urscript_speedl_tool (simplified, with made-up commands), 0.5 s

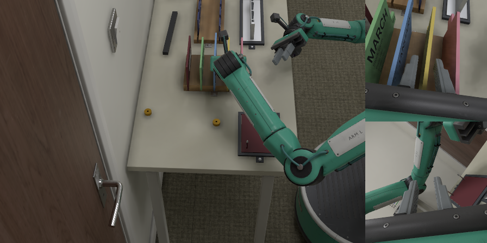R 252 1186 1203, -43 -16 -89, -69 70 21, 26. L 90 1242 1252, 5 66 75, 100 0 -7, 26. Base. Camera 1345, -4 78 63, 100 5 0

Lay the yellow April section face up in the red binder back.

right: speedl(in_tool([0.000, 0.000, 0.000, 0.00, 0.00, 0.00]), a=5)
right: rq_move(194)
left: speedl(in_tool([0.000, 0.000, 0.020, -0.01, 0.00, 0.00]), a=5)
left: rq_move(254)
set_base([0.000, 0.000, 0.000])
